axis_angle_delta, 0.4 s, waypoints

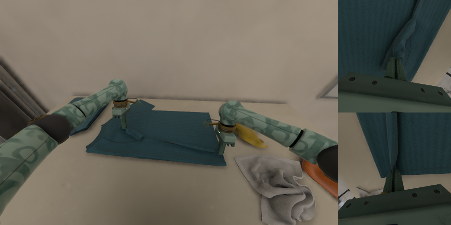R 488 -196 851, -30 -1 -95, 95 4 -30, 3. L 564 308 880, -29 -2 -96, -96 -4 29, 3. Base. Head 7 40. Camera 167 10 1341, 76 9 -64, 12 -99 0

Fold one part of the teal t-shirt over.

right position: -0.2 0.0 -0.3; rotation: -0.13 0.93 -0.35 0.1; gripper: 0.1
left position: -1.2 -0.1 -1.6; rotation: -0.10 0.98 -0.17 0.3; gripper: 0.1
head: 0.1 0.0
